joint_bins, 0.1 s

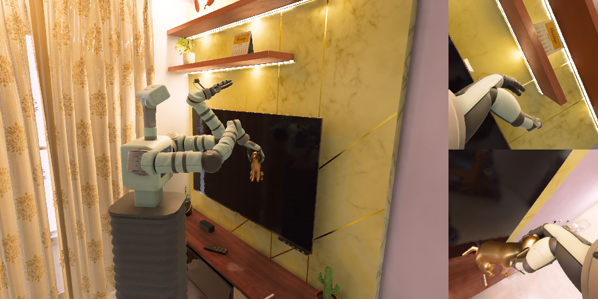R joints 89 24 -50 86 92 -122 127, 522 41 1342, 6 21 -98, 98 -21 2, 33, tips 14 19 104, 18 67 107, 4 63 105. L joints 90 13 -2 126 93 137 -127, 367 183 1736, 86 -24 44, -27 -96 0, 62, tips 13 -2 105, 18 -77 105, 3 -77 105. Torso joints 449. Camera 497 -1324 1672, -10 98 -20, 100 10 1

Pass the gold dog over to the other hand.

137 131 128 123 140 121 135 56 128 128 128 128 128 128 128 128 128 116 127 118 133 129 121 141 197 128 128 128 128 128 128 128 128 128 128
